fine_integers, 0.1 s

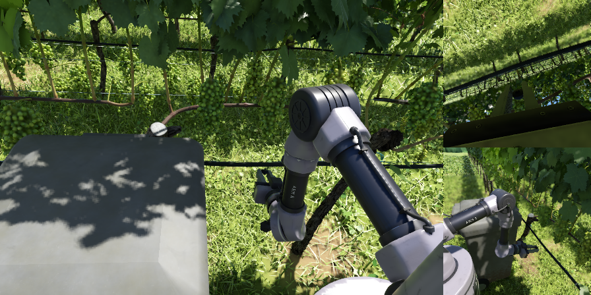R 588 88 704, 95 1 -30, 2 99 11, 23. Camera -112 331 1404, 76 -10 -64, -7 -99 8
58810,8795,70368,984,18752,869,2306

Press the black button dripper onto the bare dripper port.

60215,8319,66788,-58,17383,1037,0
